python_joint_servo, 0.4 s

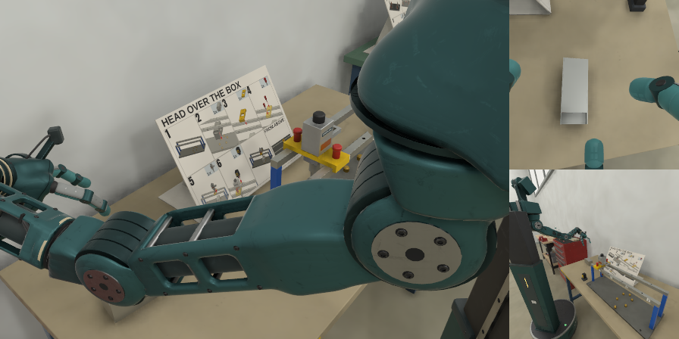R joints 20 56 52 -61 -96 -152, 498 -324 282, -56 -29 -78, -28 95 -15, 91, tips 0 -76 152, 37 21 153, -37 21 153. Torso joints 692. Base. Camera 217 271 807, -2 -81 -59, -100 2 0
arm.servo_j([0.345, 0.973, 0.910, -1.056, -1.681, -2.656])
arm.gripper.move(0.091)
arm.move_thumb(0.000, -0.076, 0.152)
arm.move_index(0.037, 0.021, 0.153)
arm.move_middle(-0.037, 0.021, 0.153)
torso.move(0.692)
base.move(0.000, 0.000, 0.000)

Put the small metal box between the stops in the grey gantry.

arm.servo_j([0.276, 0.837, 0.855, -0.986, -1.465, -2.746])
arm.gripper.move(0.090)
arm.move_thumb(0.000, -0.075, 0.152)
